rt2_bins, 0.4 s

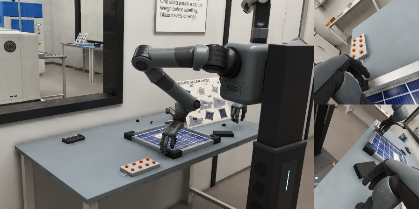R 393 -323 75, 0 0 -100, -9 100 0, 39, tips 17 19 124, 26 75 125, 6 74 125, -13 40 66. L 308 256 34, 0 0 -100, 41 -91 0, 56, tips 16 -11 124, 27 -83 125, 6 -83 124, -13 -40 66. Base. Camera -882 1161 620, 80 -55 -24, -56 -83 4

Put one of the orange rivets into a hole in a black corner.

0 128 128 128 128 128 128 151 128 128 128 128 128 128 128 128 128 128 128 128 127 131 144 128 128 128 107 128 128 128 128 128 128 128 128 128 128 128 128 128 128 128
